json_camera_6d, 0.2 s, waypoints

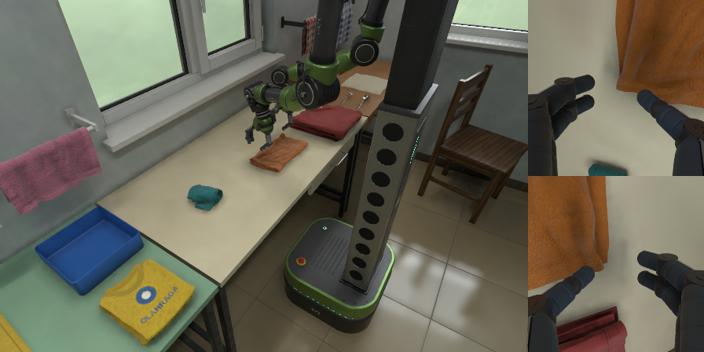R 70 -246 1493, -26 62 74, -78 -59 22, 44, tips 0 -31 146, 12 30 146, -12 30 147. L -31 -139 1365, -25 62 74, 78 58 -22, 44, tips 0 31 146, 12 -30 147, -12 -30 147. Base. Camera 979, -3 -78 -62
{"right": {"position": [0.070, -0.246, 1.493], "rotation": [-0.572, 0.519, -0.636, -0.779, -0.586, 0.222], "gripper": 0.044, "thumb": [0.000, -0.031, 0.146], "index": [0.012, 0.030, 0.146], "middle": [-0.012, 0.030, 0.147]}, "left": {"position": [-0.031, -0.139, 1.365], "rotation": [0.571, -0.521, 0.634, 0.781, 0.584, -0.223], "gripper": 0.044, "thumb": [0.000, 0.031, 0.146], "index": [0.012, -0.030, 0.147], "middle": [-0.012, -0.030, 0.147]}, "base": [0.000, 0.000, 0.000]}

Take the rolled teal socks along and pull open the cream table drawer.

{"right": {"position": [0.074, -0.249, 1.491], "rotation": [-0.573, 0.519, -0.635, -0.780, -0.584, 0.226], "gripper": 0.046, "thumb": [0.000, -0.032, 0.146], "index": [0.012, 0.030, 0.146], "middle": [-0.012, 0.030, 0.147]}, "left": {"position": [-0.041, -0.130, 1.346], "rotation": [0.644, -0.470, 0.604, 0.731, 0.611, -0.304], "gripper": 0.051, "thumb": [0.000, 0.034, 0.146], "index": [0.012, -0.033, 0.147], "middle": [-0.012, -0.033, 0.147]}, "base": [0.000, 0.000, 0.000]}
